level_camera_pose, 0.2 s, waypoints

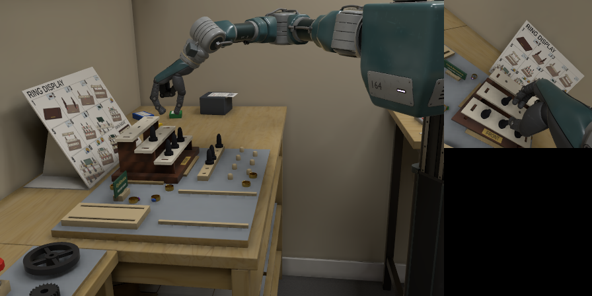R -152 288 1258, -3 100 1, -98 -3 17, 24, tips 15 27 125, 23 66 125, 6 66 125, -10 40 66, -22 39 60. Base. Camera 478, -1 30 95, 100 4 0
R462572565497600501402497517024t500500500i500500500m500500500r500500500l500500500 B500500500

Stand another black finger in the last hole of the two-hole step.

R475575565499600501401498517024m500499500r500500499
